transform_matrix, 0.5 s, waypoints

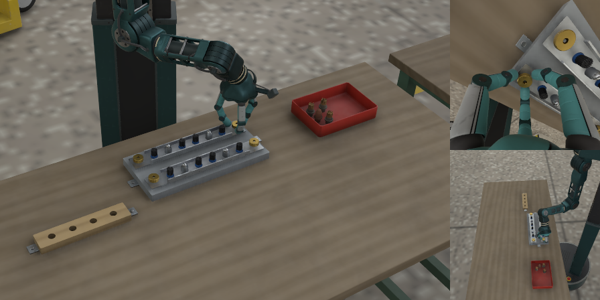R 203 267 42, 0 0 -100, 59 -81 0, 28, tips 0 -23 152, 19 11 152, -20 11 152. Base. Camera 1784 60 1229, -77 9 -63, 8 100 4
matrix: 0.809 0.587 0.005 0.203 0.587 -0.809 -0.002 0.267 0.003 0.004 -1.000 0.042; gripper: 0.028; thumb: 0.000 -0.023 0.152; index: 0.019 0.011 0.152; middle: -0.020 0.011 0.152
base: 0.000 0.000 0.000

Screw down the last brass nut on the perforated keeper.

matrix: 0.526 0.850 -0.006 0.203 0.850 -0.526 0.003 0.268 0.000 -0.007 -1.000 0.043; gripper: 0.006; thumb: 0.000 -0.019 0.152; index: 0.015 0.009 0.152; middle: -0.016 0.009 0.152
